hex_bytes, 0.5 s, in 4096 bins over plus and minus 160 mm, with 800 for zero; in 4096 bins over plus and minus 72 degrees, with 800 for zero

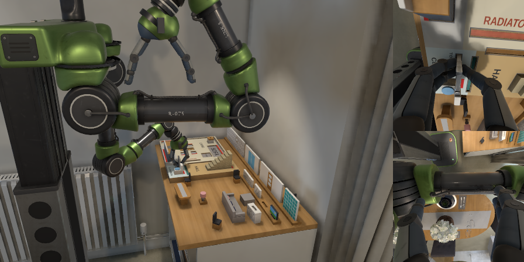R -84 143 696, 0 100 0, 97 0 22, 126, tips 0 -75 146, 12 74 147, -12 74 147. L -85 732 1366, 0 100 -1, 98 0 20, 2, tips 0 10 145, 12 -10 146, -12 -9 146. Base. Camera 1636, 0 37 93, 100 -1 0

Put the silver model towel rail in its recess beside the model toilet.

8008008008008008000008008008008008008008008008007FF7FC7B0800800800F238008B384180076283180075183D800800800
